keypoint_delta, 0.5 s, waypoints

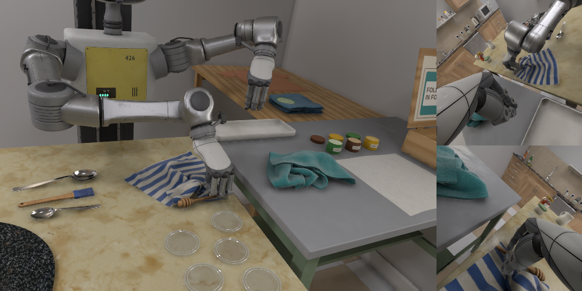R 53 475 693, -1 100 1, 58 1 -82, 0, tips 18 39 122, 19 64 124, 7 47 80, -11 44 72. L 139 313 953, 1 100 10, 10 -10 99, 0, tips 17 -44 133, 26 -54 135, 6 -55 135, -11 -55 131. Base. Camera 1245, 6 44 90, 99 -13 0

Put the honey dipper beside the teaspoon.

R500503501502500495497500503t501508499i501491498m500500500r500500499 L500501500t500498499i500498500m500500500r500500500
